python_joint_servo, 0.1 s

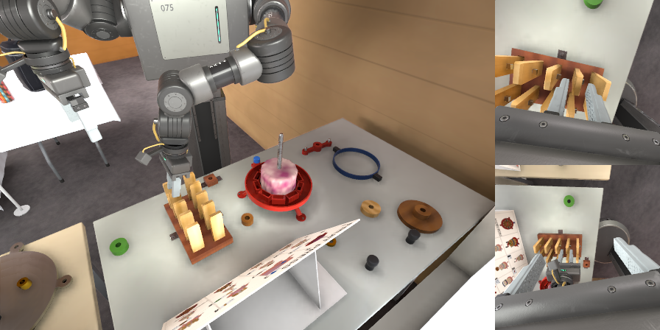R joints 135 36 -127 119 -66 27 -135, 459 -280 380, 0 0 -100, -84 -54 0, 110. L joints 85 -12 -103 81 -65 -8 -71, 459 -139 142, 7 -22 -97, -95 -30 0, 28. Torso joints 788. Base. Camera 1011 -44 669, -74 16 -65, 24 97 -3
right.servo_j([2.356, 0.633, -2.211, 2.082, -1.160, 0.470, -2.363])
right.gripper.move(0.110)
left.servo_j([1.477, -0.209, -1.796, 1.405, -1.129, -0.141, -1.239])
left.gripper.move(0.028)
torso.move(0.788)
base.move(0.000, 0.000, 0.000)

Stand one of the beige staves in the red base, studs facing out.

right.servo_j([2.356, 0.634, -2.211, 2.084, -1.160, 0.470, -2.363])
left.servo_j([1.439, -0.214, -1.825, 1.378, -1.098, -0.163, -1.265])
